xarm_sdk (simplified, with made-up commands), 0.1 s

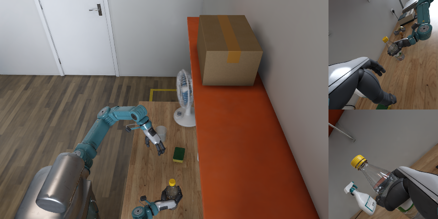R 560 160 157, 35 94 0, 94 -35 0, 18, tips 14 28 122, 21 62 123, 4 60 122. L 447 334 246, 0 0 -100, -81 59 -1, 68, tips 15 -5 125, 24 -89 125, 7 -89 125. Camera 532 -504 1324, -3 73 -68, 100 3 -1
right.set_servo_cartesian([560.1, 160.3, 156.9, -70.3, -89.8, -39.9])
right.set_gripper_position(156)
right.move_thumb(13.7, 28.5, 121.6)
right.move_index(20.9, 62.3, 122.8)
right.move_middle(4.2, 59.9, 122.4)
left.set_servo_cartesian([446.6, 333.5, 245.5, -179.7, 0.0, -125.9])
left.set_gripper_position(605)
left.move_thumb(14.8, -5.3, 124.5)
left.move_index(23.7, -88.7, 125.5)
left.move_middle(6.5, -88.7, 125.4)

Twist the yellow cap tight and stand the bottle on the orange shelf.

right.set_servo_cartesian([548.1, 160.0, 159.9, -105.7, -89.9, -4.3])
right.set_gripper_position(23)
right.move_thumb(16.9, 41.5, 118.5)
right.move_index(20.4, 51.5, 119.9)
left.set_servo_cartesian([440.4, 340.4, 244.5, -179.7, 0.0, -125.6])
left.set_gripper_position(607)
left.move_thumb(14.9, -5.2, 124.5)
left.move_index(23.7, -88.9, 125.5)
left.move_middle(6.5, -88.9, 125.5)
